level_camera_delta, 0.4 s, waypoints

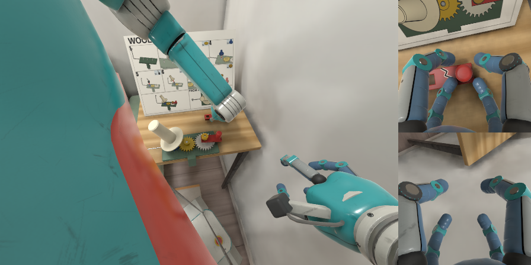R 187 252 77, 10 76 64, 78 -46 43, 56, tips 0 -35 123, 34 0 123, 0 34 123, -34 0 123. L 88 416 410, 3 77 64, 73 -45 51, 34, tips 0 25 123, 24 0 123, 0 -23 123, -25 0 123. Base. Head 54 54. Camera 1206, 0 81 59, 100 0 0

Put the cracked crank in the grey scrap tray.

R500500500501500500499t500500500i500500500m500500500r500500500 L501500500500500500475t500487498i486500497m500513498r509500497 B500500501
